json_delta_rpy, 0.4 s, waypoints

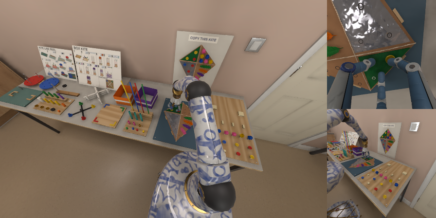R 583 218 777, 0 1 -100, 66 75 0, 34, tips 0 -25 146, 21 12 147, -21 12 146. Base. Camera 12 170 1520, 58 15 -80, 25 -97 0

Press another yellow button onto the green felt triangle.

{"arm": {"position": {"x": -24.9, "y": -60.4, "z": 36.0}, "rotation": {"roll": -0.2, "pitch": -0.1, "yaw": 0.0}, "grip": 0.27, "thumb": {"thumb_x": 0.0, "thumb_y": -2.5, "thumb_z": 0.0}, "index": {"index_x": 3.1, "index_y": 1.7, "index_z": 0.4}, "middle": {"middle_x": -1.8, "middle_y": 0.9, "middle_z": 0.0}}, "base": {"forward": 0.1, "left": 0.2, "turn_left": 0.0}}
